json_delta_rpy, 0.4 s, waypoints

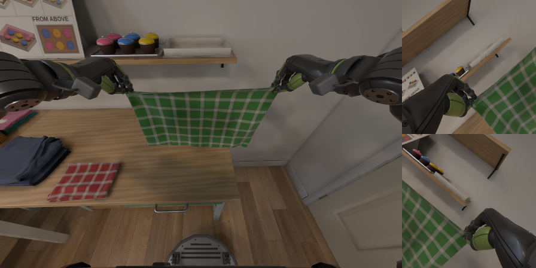R 490 -229 1234, 51 15 -85, 81 24 53, 0, tips 17 42 124, 22 50 126, 8 48 125, -12 47 122, -27 49 109. L 478 218 1235, 52 -10 -85, -83 17 -53, 0, tips 16 -47 122, 27 -54 126, 4 -52 125, -12 -47 122, -27 -49 109. Base. Head 0 46. Camera 113 -6 1429, 69 0 -72, 0 -100 0

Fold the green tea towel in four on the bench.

{"right": {"position": {"x": -7.5, "y": 4.6, "z": 4.4}, "rotation": {"roll": -0.3, "pitch": -0.4, "yaw": 0.0}, "thumb": {"thumb_x": 2.5, "thumb_y": 32.7, "thumb_z": -18.1}, "index": {"index_x": -3.9, "index_y": -20.7, "index_z": -10.0}, "middle": {"middle_x": -2.1, "middle_y": -9.5, "middle_z": -4.8}, "ring": {"ring_x": 0.0, "ring_y": 0.6, "ring_z": 0.0}, "little": {"little_x": 0.1, "little_y": 0.0, "little_z": 0.0}}, "left": {"position": {"x": -7.7, "y": 5.4, "z": 2.2}, "rotation": {"roll": -0.2, "pitch": -0.2, "yaw": 0.0}, "thumb": {"thumb_x": 3.0, "thumb_y": -24.6, "thumb_z": -13.8}, "index": {"index_x": -7.5, "index_y": 18.0, "index_z": -8.1}, "middle": {"middle_x": 1.1, "middle_y": 7.3, "middle_z": -4.1}, "ring": {"ring_x": 0.0, "ring_y": 0.1, "ring_z": 0.0}, "little": {"little_x": 0.0, "little_y": 0.1, "little_z": 0.0}}, "base": {"forward": -86.1, "left": 52.6, "turn_left": 0.0}, "head": {"pan": 0.1, "tilt": 0.0}}
